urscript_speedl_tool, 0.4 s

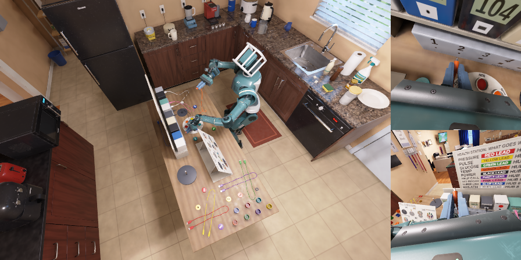R -52 1023 1076, -73 21 -65, -67 -1 74, 11. L -194 1436 895, -61 75 -25, -38 -1 92, 11. Base. Camera 1508, -7 84 53, 100 8 0

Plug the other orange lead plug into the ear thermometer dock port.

speedl(in_tool([0.001, -0.001, 0.001, 0.02, 0.00, 0.00]), a=5) # right
rq_move(255) # right
speedl(in_tool([-0.003, -0.002, 0.034, -0.01, 0.01, 0.02]), a=5) # left
rq_move(255) # left
set_base([0.000, 0.000, 0.000])
